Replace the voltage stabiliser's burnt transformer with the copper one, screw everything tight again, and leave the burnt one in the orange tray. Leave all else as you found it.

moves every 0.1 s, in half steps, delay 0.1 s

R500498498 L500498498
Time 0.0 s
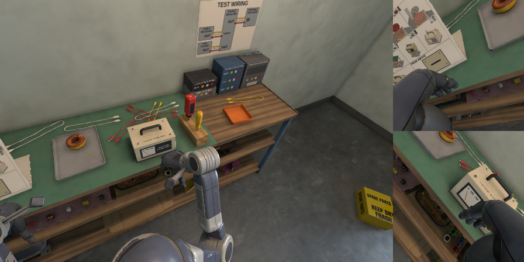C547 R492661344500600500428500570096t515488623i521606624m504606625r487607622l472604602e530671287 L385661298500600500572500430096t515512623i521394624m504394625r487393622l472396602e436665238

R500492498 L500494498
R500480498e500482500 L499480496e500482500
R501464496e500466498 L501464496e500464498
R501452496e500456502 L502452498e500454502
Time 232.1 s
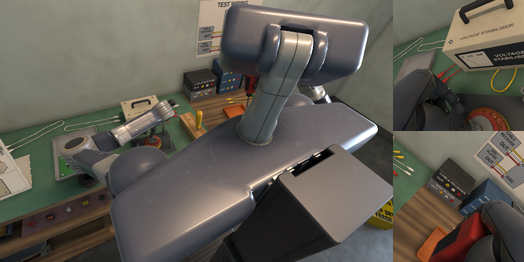C547 R571616438500600500451500587036t516513624i520564627m503564627r487555622l472556609e636616387 L458674405501600501592499460008t515471624i516440625m506457574r490460566l479461560e425626339

L513496481498426500500t502479493i503520492m500500497r500500497l500500498e530452557
L511496484498434500500t500496499i500503499m501500500r500500499l501500500e523430553
L507496484498448500500t501493498i501504498m500500498r500500498l500500498e518440539
L504496489500462500500t499507503i498489503m500500502r500500502l500500501e513460524
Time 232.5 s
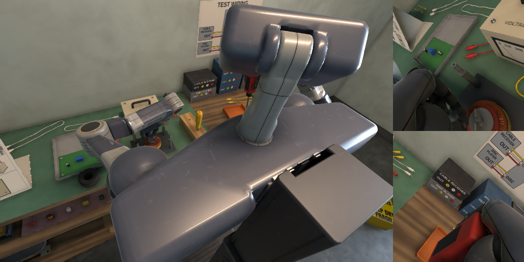C547 R571616438500600500451500587036t516513624i520564627m503564627r487555622l472556609e636616387 L461673401500600500598500519000t516461622i517448623m506457573r490460565l479461559e433615353

L503498493500480500500e509480513
hold
hold
L499498496500500500500
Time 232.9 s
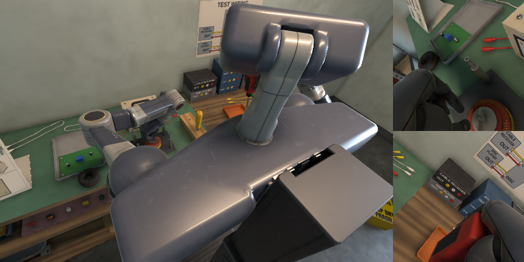C547 R571616437500600500451500587036t516513624i520564627m503564627r487555622l472556609e636616387 L461673400500600500595500532004t515467624i516439625m506457575r490460566l479461559e434613354

Lt500501500
Rt501536491m501489496r500499499 L500500498500498500500
L499504506500488500500
L498508513500480500500e517498515
L499508515500478500500e520490518
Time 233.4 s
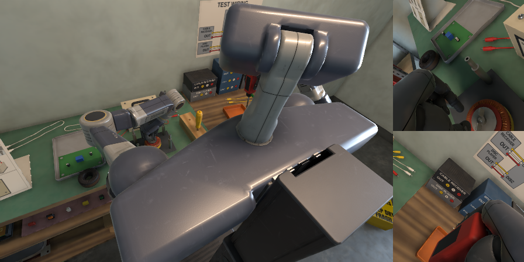C547 R571616437500600500451500587036t515513624i520564627m504564627r487554621l472556609e636616387 L461674401500600500593500538005t515468624i515439625m506457575r490460566l479461559e436613356

L499508515500478500500e520492516
L497518507500486500500
L498526500
L500518498
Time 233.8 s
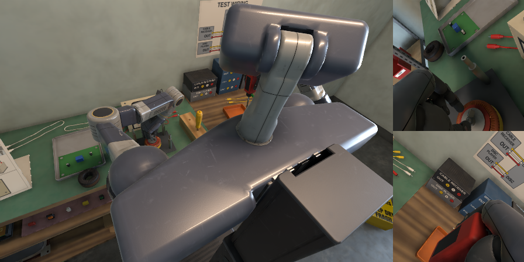C547 R571617438500600500451500587036t515513624i520564627m504564627r487554621l472556609e636616387 L461677404500600500587500549005t515468624i515439625m506457575r490460566l479461559e439613358

L500504498502506500500
L500500498502542500500
L499498496500580500500e465474478
L499498496500598500500
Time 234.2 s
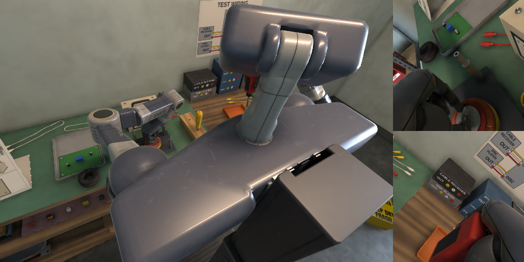C547 R571617438500600500451500587036t515513624i520564627m504564627r487554621l472556609e636616387 L461679404500600500593500537005t515468624i515439625m506457575r490460566l479461559e438613357

L499498496500600500500e447460460
L499498496500600500500
L497498496500600500500t497499500e443460442
L497498496500600500500e441456432
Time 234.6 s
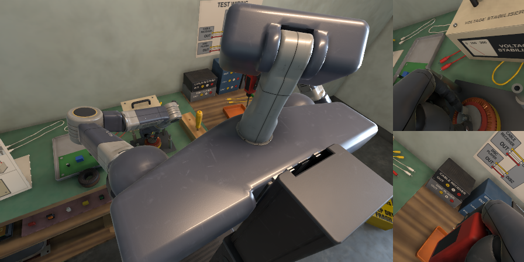C547 R571616437500600500451500587036t515513624i520564627m504564627r487554621l472556609e636616387 L461679404500600500593500464007t518469625i515438625m506457575r490460566l479461559e427605349

L499500494500600500500t495499500i500501501e447458427
L499500494500602498500e452456422
L497500495500600498500t494499499i500502500e463448430
L495500495502596498500t493500499
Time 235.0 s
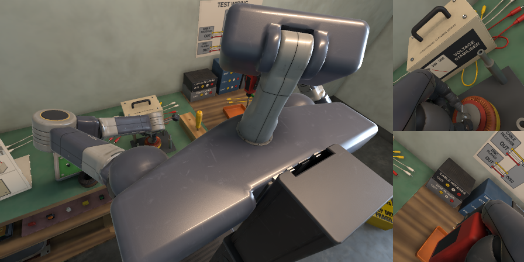C547 R571616437500600500451500587036t515513624i520564627m504564627r487554621l472556609e636616387 L462679404500600499533499406006t518467625i515436627m506457575r490460566l479461559e415593331

L497502495500590498500i501504499e505418483
L497500496502568500500t492502500
L498498498502540500500t491503500i501507498
L497498496502526498500t490503500
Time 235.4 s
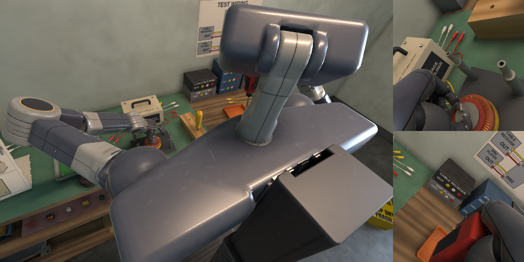C547 R571617438500600500451500587036t515513624i520564627m504564627r487554621l472556609e636616387 L461679404500600500476499403005t519466624i515435627m506457575r490460566l479461559e417578331

L494498499502520500500t489503500i501508498e512482510
L496498499500520500500t489504500e472542473
L495498497500522500500t488503500i502508498
L495498497500524500500t487503499
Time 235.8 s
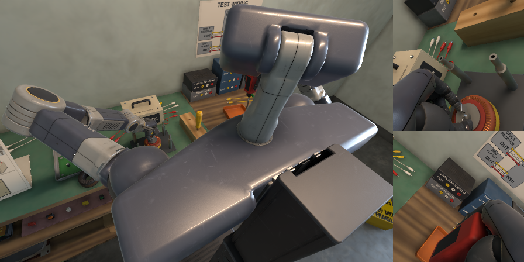C547 R572616438500600500451500587036t515513624i520564627m504564627r487554621l472556609e636616387 L461679404500600500461500408006t518467624i515436626m506457575r490460566l479461559e415581328

L497498496500524500500i502509497e473570467
L497498496500522500500t486504500
L495498497500532500500t486504500i502510497e481590467
L497496496500552500500t489503500i501508498e487624466
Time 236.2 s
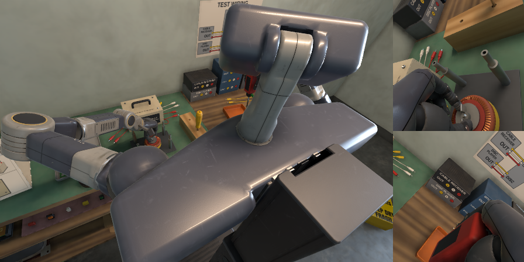C547 R571617438500600500451500587036t515513624i520564627m504564627r487554621l472556609e636616387 L461679404499600500446499416006t518467624i515436626m506457575r490460566l479461559e411596322

L495496497500568498500t495496499i501509498m500500499r500500499l500500499e503626483
L495498495502556498500t497491497i502512496m500500497r500500497l501500497
L499498494i502513496
L501496494498508498500t493496499i502511497m500500497r500500497l501499497
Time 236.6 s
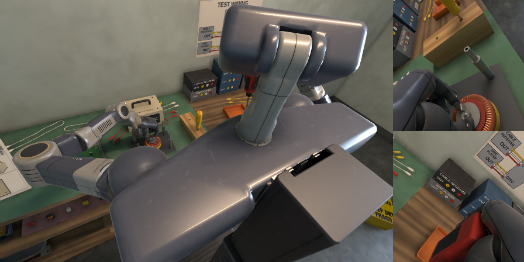C547 R571616438500600499451500587036t515513624i520564627m504564627r487554621l472556609e636616387 L461679404500600501418500442004t523464623i515435626m506456573r490460564l479461558e411613320

L503496493498504498500m500500497r500500497l500500498
Lt492495499i502513497m500500497r500500497l500500498
Lt492495498i502512497m500500497r500500497l500500498
Lt492498499i502510498m500500497r500500497l500499498
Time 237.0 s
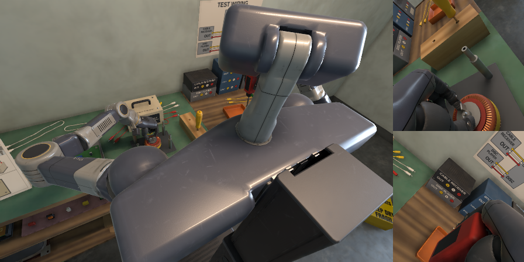C547 R571617438500600500451500587036t515513624i520564627m504564627r487554621l472556609e636616387 L461679405500600501418500443004t524464624i515435626m506456570r490460561l479461555e411613320

L501498494498528500500t492499500i501509498m500500497r500499498
L501498494498568500500t492500500i501508498m500500499r499498500l500499500
L503498493500568498500t491501500i501507498m500500501r500499502l500500502
L502498491500536498500m500500503r500500503
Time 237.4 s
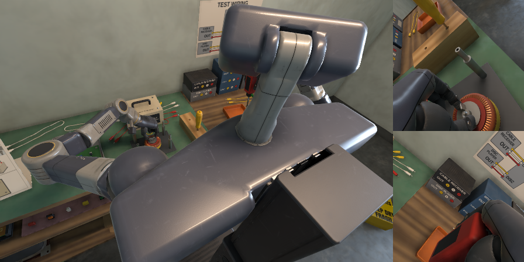C547 R571616437500600500451500587036t515513624i520564627m504564627r487554621l472556609e636616387 L461679405499600501407499463004t525464624i515434626m506456566r490459559l479459553e414615325

L502496489498512498500i501506499l501501502
L500496490t490499500i502510498m500500502r500500502
Lt491496499i502514497m500500499r500500499l501500500
Rt502536491m501488495r500501500 L499498496500500500500t491498500i502513497m500500497r500499497l500499498
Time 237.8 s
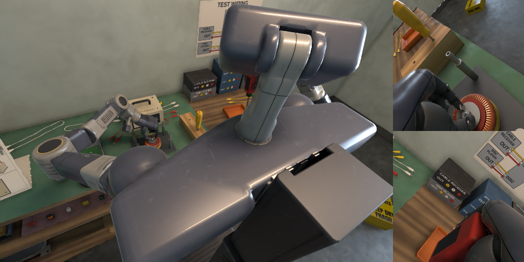C547 R571616438500600500451500587036t515513624i520564627m504564627r487554621l472556609e636616387 L461679405500600501403500476003t525463623i514433627m507456569r490459562l479460556e415616328

Li502512497
Lm500500497l500500498
Lm500499498r499499498l500500499
Lt490500500
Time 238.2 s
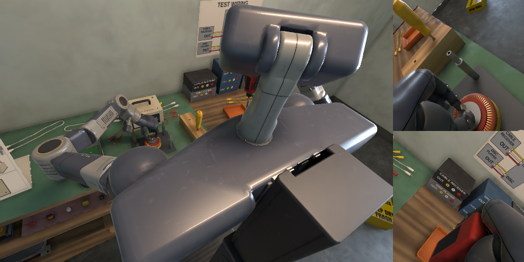C547 R572616437500600500451500587036t515513624i520564627m504564627r487555621l472556609e636616387 L461679405499600501403500475000t526461623i515435626m507456566r490458559l479459554e415616328

L499498496500500500500
hold
hold
hold
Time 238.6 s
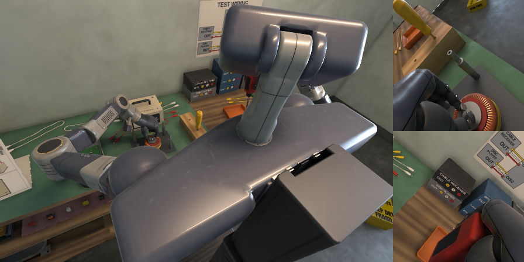C547 R571616437500600500451500587036t515513624i520564627m504564627r487555621l472556609e636616387 L461679405499600501403499474001t526461623i515436626m507455565r490458558l478459553e415616328

L500498498500500500500
hold
hold
hold
L498498492499484496500t492500500l500500499
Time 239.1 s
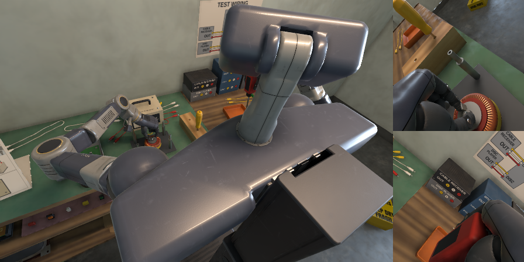C547 R571616437500600500451500587036t515513624i520564627m504564627r487555621l472556609e636616387 L461679405498600501404499473001t526462623i515436626m507455565r490458558l478459553e415616328

L498498488499456496500t492505501i501504499m500500502r500501501l500500501
L498498488500432498500t490515501i500493499r501502503l501501504e478482449
L498492492500424498500t493521501i500486499m500500505r500502507l500501503e477460456
L499470496500438498500t495519501i500486500m500501504r500501506l501502504
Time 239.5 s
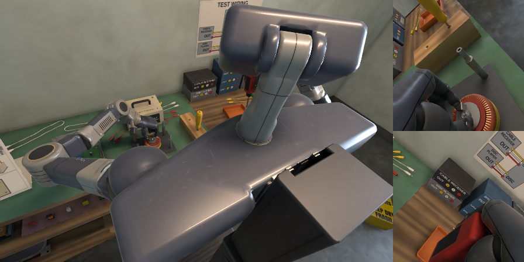C547 R571617438500600499451500587036t515513624i520564627m504564627r487555621l472556609e636616387 L461679404499600500416499446006t520466624i515436626m507455566r490459559l478460554e412615321

L502454498500452500500m499500506r500500504
L502468498500452500500t499504500i500497500m499501505r500500502l501501502
Re498496502 L501488496500444500500l500500502e498452500
Re498494502 L501498496500440500500e500496500
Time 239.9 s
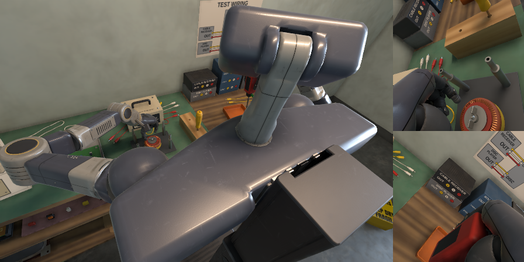C547 R571616437500600500451500587036t515513624i520564627m504564627r487555621l472556609e636616387 L461673404500600499451499413031t515485624i515422625m506456574r490460565l479462558e409600317

L504498497500436498500l500499501e501554494
L500498498502430500500e508584500
L496496501502424502500
Rt503536491m500488495r500499500 L498494500500418500500
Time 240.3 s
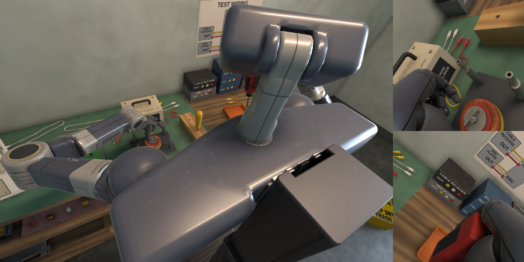C547 R571616437500600500451500587036t515513624i520564627m504564627r487555621l472556609e636616387 L461672404500600500499500400030t515485624i515422625m506457574r490460566l479461559e411613318

L500480500500432500500
L500462498500452502500
L499452496498474502500
L499450496e502472518
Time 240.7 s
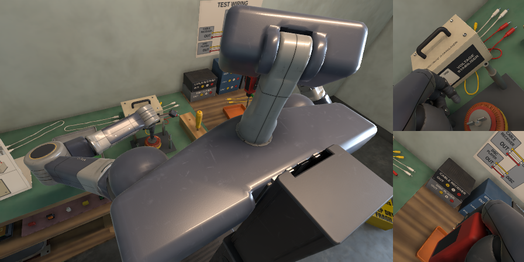C547 R571616438500600500451500587036t515513624i520564627m503564627r487555621l472556609e636616387 L461668404501600501540500408030t515485624i515422625m506457574r490460566l479461560e413616324

L499466496500498500500e500478508
hold
hold
L500500498
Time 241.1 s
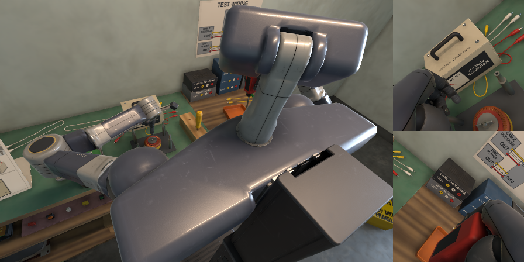C547 R571616437500600500451500587036t515513624i520564627m503564627r487555621l472556609e636616387 L461661404500600500544500410030t515485624i515422625m506457574r490460566l479461560e413612327

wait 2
Lt500505501i501494501m500500508
Lt500514501i504486501m499491528
Lt500522500i506478500m499465546
Lt500522498i506480498m500443540
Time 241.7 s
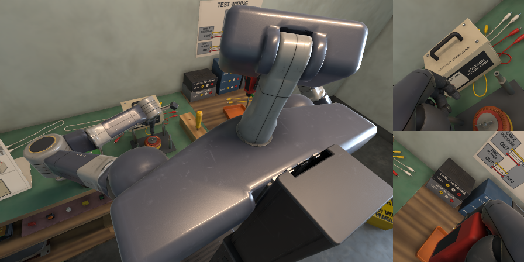C547 R571616437500600500451500587036t515513624i520564627m503564627r487555621l472556609e636616387 L461661404500600500544500410047t515494626i518411626m505453595r490460566l479461560e413612327

Li505487497m502449520
Li503494498m502470503
Lm501488499
hold
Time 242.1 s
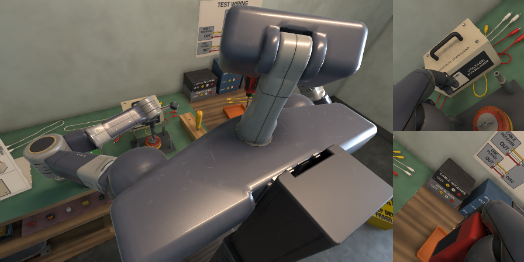C547 R571616437500600500451500587036t515513624i520564627m503564627r487555621l472556609e636616387 L461661404500600500544500410096t515512623i524394624m506396625r490460566l479461560e413612327

Li500500501
hold
hold
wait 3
L471498486t500491501i500508501m500505500
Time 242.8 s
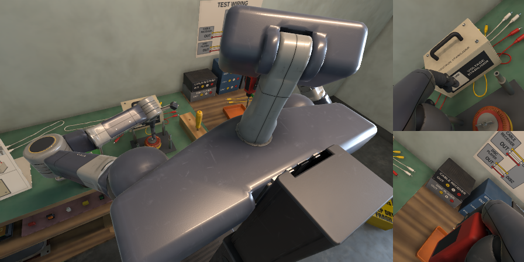C547 R571616437500600500451500587036t515513624i520564627m503564627r487555621l472556609e636616387 L461661404500600500544500410096t515512623i524394624m506393625r490460566l479461560e413612327

L441498471t500483501i500516501m500513500
L419500461t500485501i500514501m500513500e475492415
L408502457500498500500t500487500i500512500m500513500
L403500456t500487500i500512500m500512500
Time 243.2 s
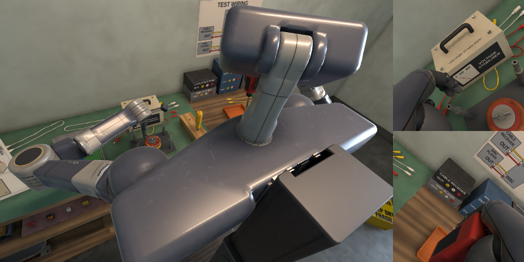C547 R571616437500600500451500587036t515513624i520564627m503564627r487555621l472556609e636616387 L450661399500600500544500410076t515497624i524408625m506405625r490460566l479461560e410611315

L405500456t500493500i500511500m500512500e494498407
L405498456500498500500t500494500i500505500m500510500e499492414
L405500456t500497500i500503500m500505500e504492420
L403500456500498500500i500502500m500501500e508492427
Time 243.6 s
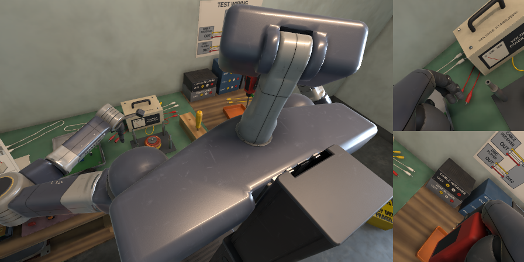C547 R571616437500600500451500587036t515513624i520564627m503564627r487555621l472556609e636615387 L426661389500600500545500411051t515486624i524421626m506420625r490460566l479461560e408610290

Rt501536491i501477491r500501500 L403500456500498500500t501486498i499509499m500506499r500499498l500500498e510492437
L403500456500498500500t500497500i500502500m500502500r500499500l501500500e511494445
Rt499536491i499478492r501500500 L406500458t500502500i500498500r500500501l500500501e512496451
Ri496481493 L406500458500498500500m500498501e512498459
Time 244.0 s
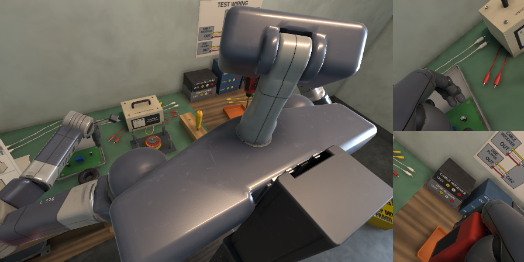C547 R571616437500600500451500587036t514513624i524563627m504564627r487555621l472556609e636616387 L408662381500600500546500411037t515477624i523427625m506424625r490459565l479461559e410609279

L408504457e512506467
Rt505536491i498480492m501486494 L419518461e510512478
L437536470500498502500e508520488
L466548482e505526497
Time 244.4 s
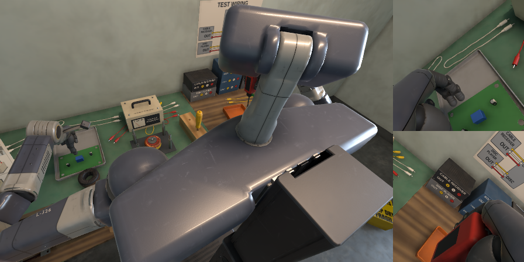C547 R571616437500600500451500587036t512513624i523564627m504565627r488555621l472556609e636616387 L386665372500600500547499412046t515484624i523422625m506422626r490460566l478461560e413611271

L491546494e504524501
L500526498
Rt506536491
L502500498
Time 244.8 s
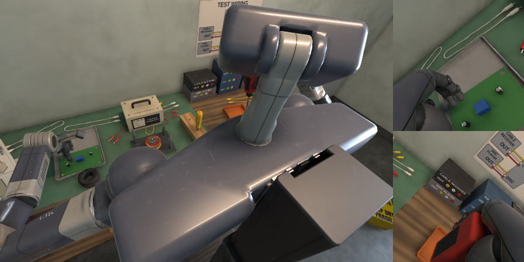C547 R571616437500600500451500587036t513513624i524564626m505565627r488555621l472556609e636615387 L383672370500600500548500412046t515484624i523422625m506422626r490460566l478461560e413614271

hold
L500502502
Rt506536490i497479492 L498520523500502500500
L496542542502504500500
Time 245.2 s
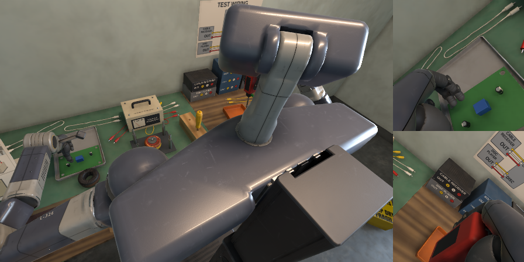C547 R571616437500600500451500587036t514513624i524564627m505565627r488555621l472556609e636615387 L383673371500600500548500412046t515484624i523422625m506422626r490460566l478461560e413616273

L498554539
L499556525500502500500
L500552510e500522522
L500544500e502518512
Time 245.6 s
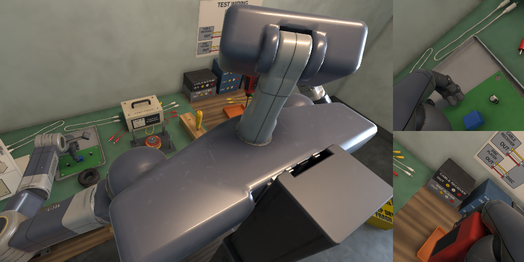C547 R571616438500600500451500587036t516513624i524564627m505564627r488555621l472556609e636615387 L382684379500600500546500411046t515484624i523422625m506422626r490460566l478461560e412621280

L502526498
hold
hold
L500498498
